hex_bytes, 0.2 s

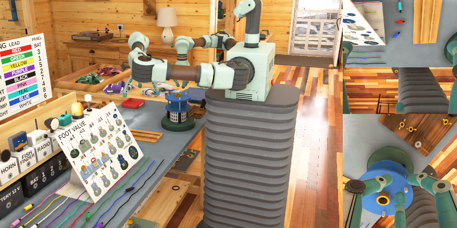R 56 597 1999, 0 100 -1, 95 0 -30, 30, tips 0 -23 147, 20 11 147, -20 12 146. L -153 518 1632, 0 100 0, -13 0 99, 142, tips 0 88 144, 76 -44 143, -76 -44 143. Base. Camera 1601, 0 36 93, 100 1 0

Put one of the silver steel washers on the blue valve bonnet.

A1A7AC8F8800800800CAA800800800800800800800800800800800800800800800000800800800800800800800800800800800800
